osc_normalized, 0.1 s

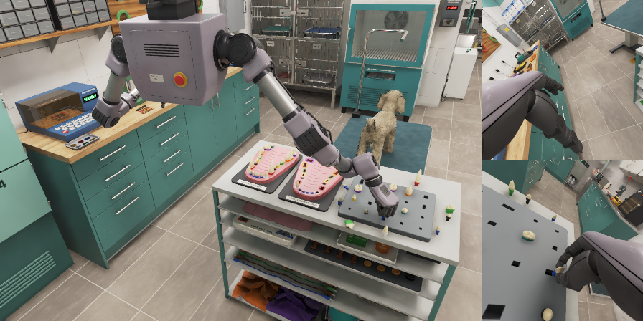R 146 -729 49, 1 2 -100, -44 -90 -2, 0, tips 14 35 124, 21 57 125, 5 43 72, -11 40 64, -27 38 58. L 445 380 298, 0 0 -100, -100 0 0, 96, tips 15 12 123, 26 -105 124, 5 -106 125, -16 -106 122, -40 -102 103. Base. Camera -958 -610 922, 79 33 -52, 36 -93 -5

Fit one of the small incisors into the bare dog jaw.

[0.010, 0.021, 0.085, -0.004, 0.000, 0.013, 1.00, 0.000, 0.000, 0.000, 0.000, 0.000, 0.000, 0.000, 0.000, -0.011, 0.000, 0.000, -0.011, 0.000, 0.000, 0.000, 0.000, 0.000, 0.000, 0.000, 0.000, 0.000, -1.00, 0.000, 0.000, 0.000, 0.000, 0.000, 0.000, 0.000, 0.000, 0.000, 0.000, 0.000, 0.000, 0.000, 0.000, 0.000, 0.000, 0.000, 0.000]
